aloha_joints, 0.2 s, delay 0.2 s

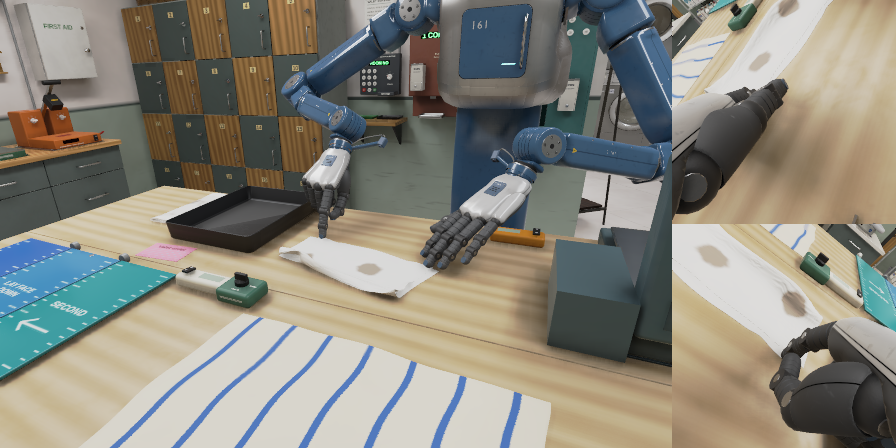R joints 6 63 -40 128 15 -66 65, 542 -332 13, 0 0 -100, 100 -9 0, 0, tips 46 111 134, 41 156 172, 8 57 91, -14 54 83, -31 53 77. L joints 16 32 -45 117 26 -67 14, 567 55 -11, -1 1 -100, -77 64 1, 42, tips 79 -148 105, 38 -204 137, 6 -218 145, -25 -205 138, -57 -174 121. Torso joints 519. Camera 1476 151 417, -83 -42 -37, -44 90 -4
[0.282, 0.552, -0.789, 2.037, 0.453, -1.175, 0.241, 0.31, 0.079, -0.148, 0.105, 0.038, -0.204, 0.137, 0.006, -0.218, 0.145, -0.025, -0.205, 0.138, -0.057, -0.174, 0.121, 0.113, 1.091, -0.696, 2.228, 0.264, -1.145, 1.142, 0.00, 0.046, 0.111, 0.134, 0.041, 0.156, 0.172, 0.008, 0.057, 0.091, -0.014, 0.054, 0.083, -0.031, 0.053, 0.077, 0.519]

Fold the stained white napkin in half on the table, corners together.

[0.283, 0.550, -0.789, 2.037, 0.453, -1.178, 0.242, 0.30, 0.079, -0.148, 0.105, 0.038, -0.203, 0.138, 0.006, -0.218, 0.145, -0.025, -0.205, 0.138, -0.056, -0.174, 0.121, 0.112, 1.101, -0.692, 2.223, 0.278, -1.137, 1.139, 0.00, 0.047, 0.111, 0.135, 0.040, 0.155, 0.172, 0.008, 0.057, 0.091, -0.014, 0.054, 0.083, -0.031, 0.053, 0.077, 0.519]
